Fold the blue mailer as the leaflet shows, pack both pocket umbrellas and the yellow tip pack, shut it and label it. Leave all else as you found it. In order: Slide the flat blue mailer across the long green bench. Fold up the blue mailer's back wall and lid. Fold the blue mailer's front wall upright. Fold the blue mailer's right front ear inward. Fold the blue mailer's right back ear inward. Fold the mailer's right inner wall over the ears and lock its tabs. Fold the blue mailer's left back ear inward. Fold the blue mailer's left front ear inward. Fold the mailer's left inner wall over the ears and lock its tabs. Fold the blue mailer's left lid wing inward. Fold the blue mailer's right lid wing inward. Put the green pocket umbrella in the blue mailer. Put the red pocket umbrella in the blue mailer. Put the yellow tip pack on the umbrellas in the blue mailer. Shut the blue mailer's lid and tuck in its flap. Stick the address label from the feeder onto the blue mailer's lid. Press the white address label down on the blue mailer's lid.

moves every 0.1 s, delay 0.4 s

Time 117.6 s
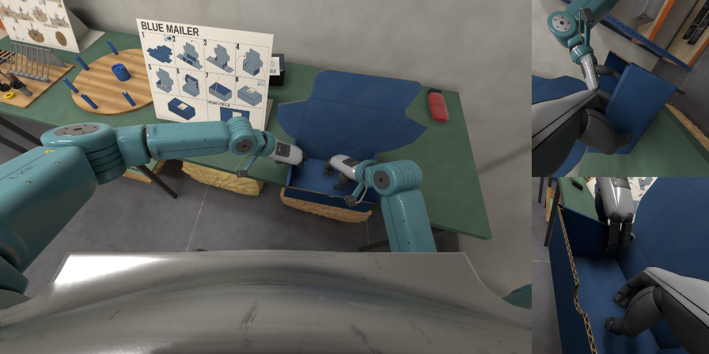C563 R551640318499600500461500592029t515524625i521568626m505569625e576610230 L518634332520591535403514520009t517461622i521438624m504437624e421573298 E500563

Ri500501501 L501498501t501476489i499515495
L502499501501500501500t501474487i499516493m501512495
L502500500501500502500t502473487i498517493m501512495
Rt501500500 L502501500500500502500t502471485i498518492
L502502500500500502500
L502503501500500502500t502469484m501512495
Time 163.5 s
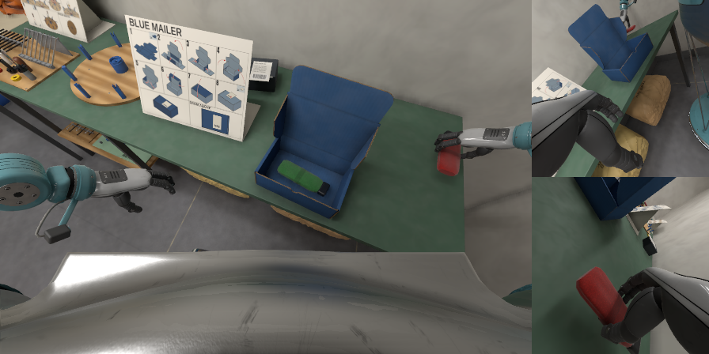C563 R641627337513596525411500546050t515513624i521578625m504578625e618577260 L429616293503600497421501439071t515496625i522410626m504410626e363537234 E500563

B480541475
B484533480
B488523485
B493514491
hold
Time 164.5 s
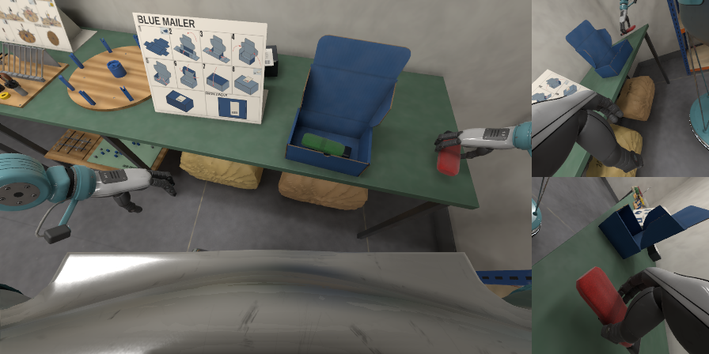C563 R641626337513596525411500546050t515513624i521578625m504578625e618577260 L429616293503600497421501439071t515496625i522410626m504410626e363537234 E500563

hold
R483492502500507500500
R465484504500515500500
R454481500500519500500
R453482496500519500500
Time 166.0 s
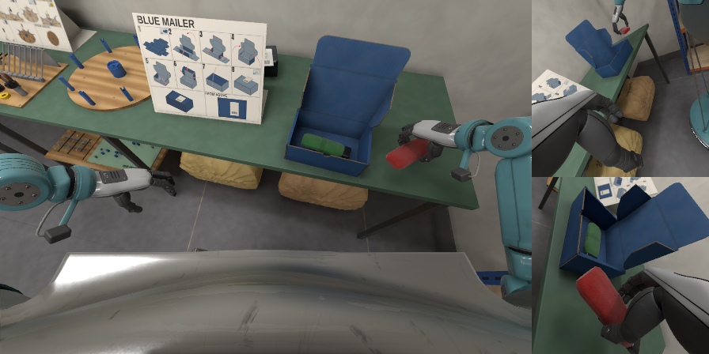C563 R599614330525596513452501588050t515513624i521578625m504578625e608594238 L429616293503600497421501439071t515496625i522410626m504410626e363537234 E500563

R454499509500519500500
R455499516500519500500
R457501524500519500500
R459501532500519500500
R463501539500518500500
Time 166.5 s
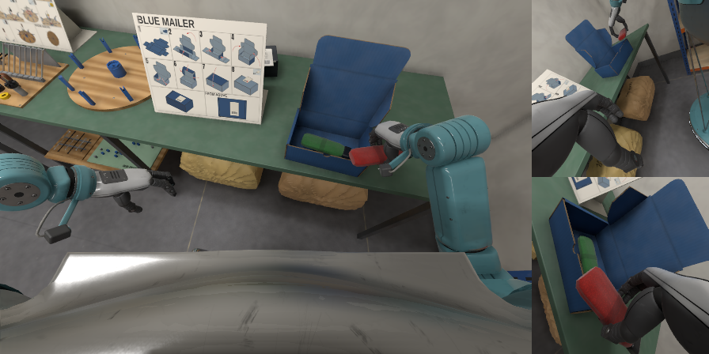C563 R574613326528596504485500599050t515513624i521578625m504578625e591604246 L429616293503600497421501439071t515496625i522410626m504410626e363537234 E500563

R468501542501515500500
R480501529501509500500
R492501512
hold
hold
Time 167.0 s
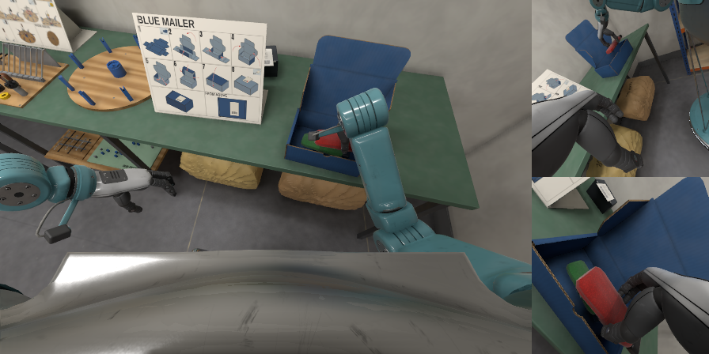C563 R552613339527596494520501598050t515513624i521578625m504578625e567604266 L429616293503600497421501439071t515496625i522410626m504410626e363537234 E500563

R501500500500500500500
R502506504
R504519513
R505531517
R504536512e508502497
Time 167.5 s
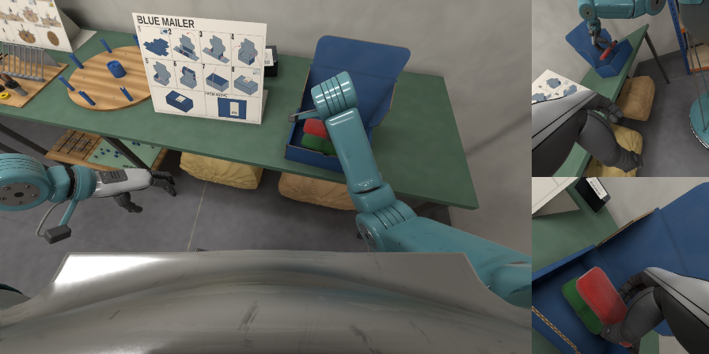C563 R547614347527596492528500596050t515513624i521578625m504578625e560602273 L429616293503600497421501439071t515496625i522410626m504410626e363537234 E500563

R502533505e515501497
R501525501e516499499
R500515500e512499501
Re506499501
hold
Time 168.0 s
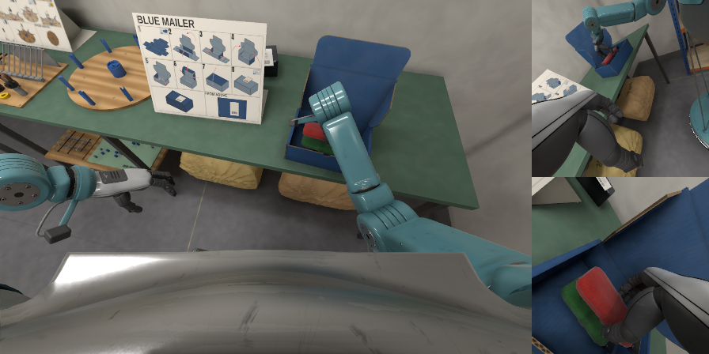C563 R548625352527596492528501596050t515513624i521578625m504578625e562602272 L429616293503600497421501439071t515496625i522410626m504410626e363537234 E500563

hold
hold
R500500500t500520497i499488499m501492498
Rt500508499i500495499m500497499
Rt500499500i500501500m500501500
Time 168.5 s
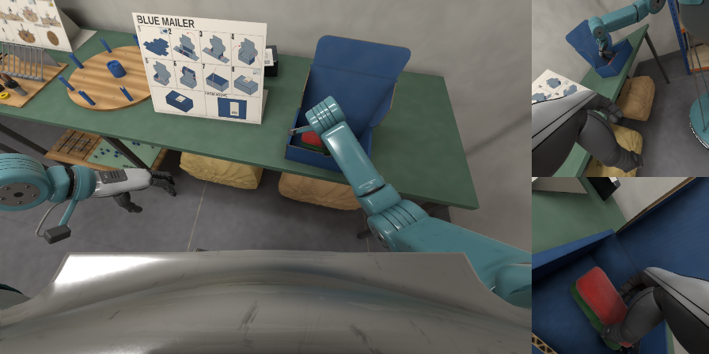C563 R549632352527596492528500596050t515513624i521578625m504578625e567601272 L429616293503600497421501439071t515496625i522410626m504410626e363537234 E500563

Rt500499500i500501500
Rt500499500i500502500m500502500
Rt500498500i500502500m500502500
Rt500496500i500505500m500506500
Rt500492500i500509500m500509500
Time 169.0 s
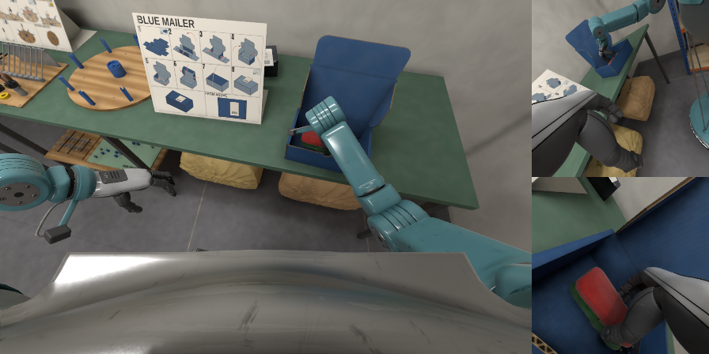C563 R549632353527596492528500596053t515511624i521579625m504579625e567602272 L429616293503600497421501439071t515496625i522410626m504410626e363537234 E500563

Rt500494500m500508500
Rt500497500
hold
R500493500e505497505
R500484500e510493509
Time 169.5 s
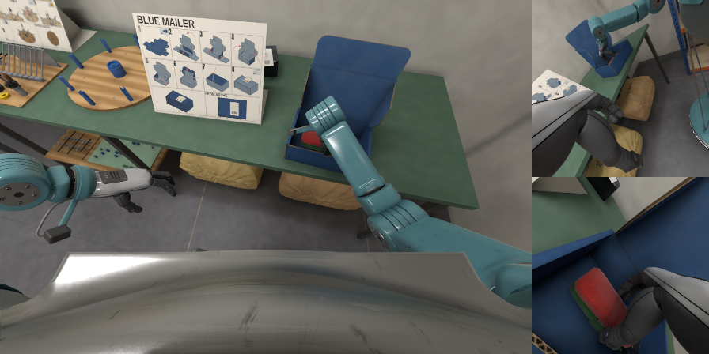C563 R549632353527596492528500596069t515504624i521588625m504588625e567602272 L429616293503600497421501439071t515496625i522410626m504410626e363537234 E500563

R500473499e508492512
R500466497e503492511
R497463490e500495508
R494465482e499497505
R495478485
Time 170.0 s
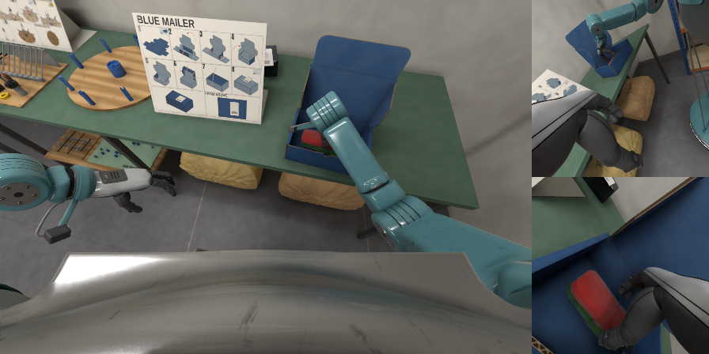C563 R549626352527596492528500596071t515503624i521589625m504589625e569599275 L429616293503600497421501439071t515496625i522410626m504410626e363537234 E500563

R498491493
hold
hold
hold
R511498489499494502500
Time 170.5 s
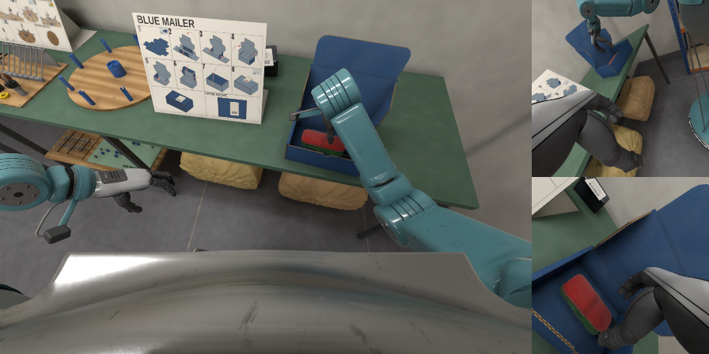C563 R547612347527596493528500596071t515503624i521589625m504589625e569598277 L429616293503600497421501439071t515496625i522410626m504410626e363537234 E500563

R523496477499487505500
R532495470499483506500
R534497469498482506500
R535499468498483506500
R536501466498483506500
R536503463498483506500
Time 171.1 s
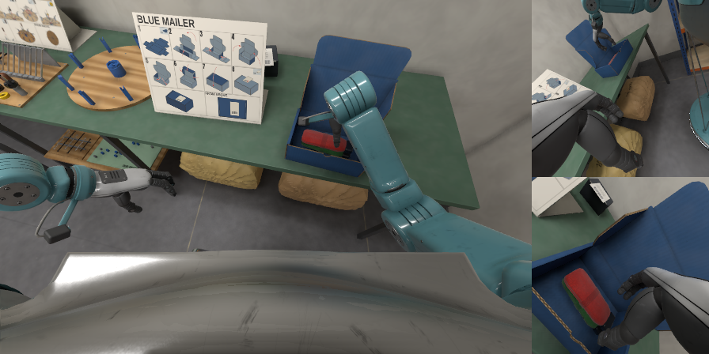C563 R551611342524597494520502598071t515503624i521589625m504589625e576600272 L429616293503600497421501439071t515496625i522410626m504410626e363537234 E500563

R536504461498483506500
R533506459498483506500
R530508457499483506500
R527509455499484505500
R524510453498485505500e504482439
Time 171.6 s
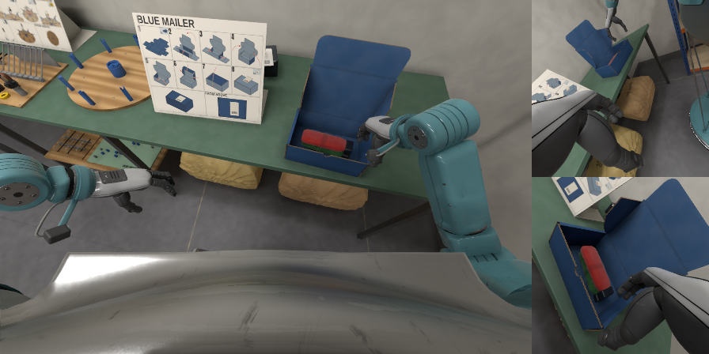C563 R569611325515599497487504599071t515503624i521589625m504589625e598599250 L429616293503600497421501439071t515496625i522410626m504410626e363537234 E500563

R520512452498485505500e494485444
R515514451498485505500
R510515450498486505500
R505516450498486505500
R500516449498487504500
